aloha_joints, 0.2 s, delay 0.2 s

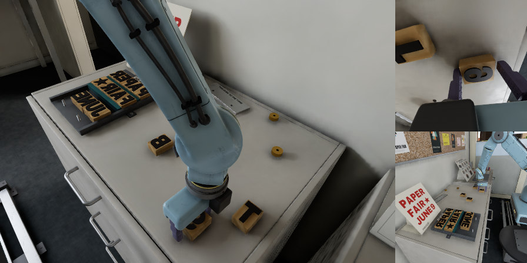R joints -2 41 -22 119 26 31 37, 487 -114 18, 0 0 -100, -100 1 0, 61. Torso joints 410. Base. Camera 305 -266 434, 53 52 -67, 71 -70 2
[-0.037, 0.710, -0.390, 2.078, 0.451, 0.532, 0.645, 0.84, 0.410, 0.000, 0.000, 0.000]

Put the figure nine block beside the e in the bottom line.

[-0.032, 0.713, -0.384, 2.082, 0.457, 0.524, 0.642, 0.84, 0.410, 0.000, 0.000, 0.000]
